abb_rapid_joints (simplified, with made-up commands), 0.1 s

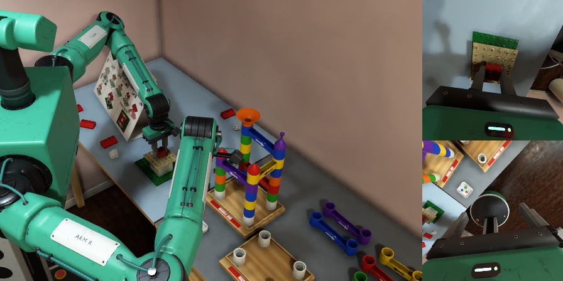R joints 96 39 -82 117 99 -98 79, 484 -130 368, 0 0 -100, 0 -100 0, 110. L joints 79 75 -112 131 65 -68 5, 367 342 102, 0 0 -100, -83 -55 0, 30. Torso joints 669. Base. Camera 436 -921 1234, 7 75 -65, 100 -8 2
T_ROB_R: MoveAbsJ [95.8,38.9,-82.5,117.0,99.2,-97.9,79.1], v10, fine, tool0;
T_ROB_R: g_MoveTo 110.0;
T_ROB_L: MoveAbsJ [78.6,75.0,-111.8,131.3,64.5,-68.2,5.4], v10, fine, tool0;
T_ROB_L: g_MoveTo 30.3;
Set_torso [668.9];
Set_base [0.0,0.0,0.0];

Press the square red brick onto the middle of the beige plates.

T_ROB_L: MoveAbsJ [78.5,75.0,-111.8,131.3,64.5,-68.2,5.6], v20, fine, tool0;
T_ROB_L: g_MoveTo 19.9;
Set_base [0.3,-0.1,0.0];
